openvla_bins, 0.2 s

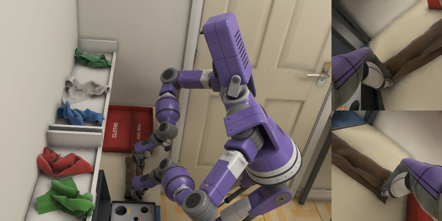R -120 246 1824, -15 80 58, -99 -8 -14, 0, tips 15 40 126, 21 52 126, 4 51 125, -13 47 122. L -116 361 1668, -15 79 59, 99 13 7, 0, tips 15 -38 125, 21 -52 126, 5 -50 126, -12 -47 122. Base. Camera 1305, 9 -80 -59

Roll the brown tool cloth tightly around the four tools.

130 129 129 128 128 128 0 128 124 130 128 132 129 128 131 129 128 130 128 129 128 128 128 128 128 0 128 131 129 128 125 129 128 125 128 128 125 128 128 128 128
